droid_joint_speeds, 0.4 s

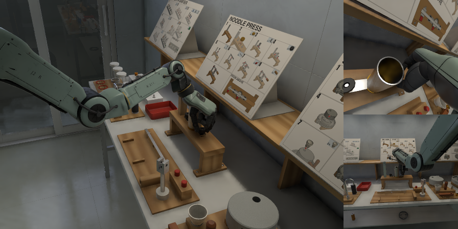R joints -23 35 66 -32 -82 58, 751 176 142, 0 0 -100, 80 -60 0, 8, tips 13 37 148, 24 74 150, 8 54 76, -14 52 67. Torso joints 745. Camera 280 -692 746, 32 81 -49, 94 -35 2

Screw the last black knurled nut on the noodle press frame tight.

[0.00, 0.00, 0.00, 0.00, 0.00, 0.00, 0.90, -0.026, -0.039, 0.008, 0.000, 0.039, 0.009, 0.000, 0.000, 0.000, 0.000, 0.000, 0.000, 0.000]
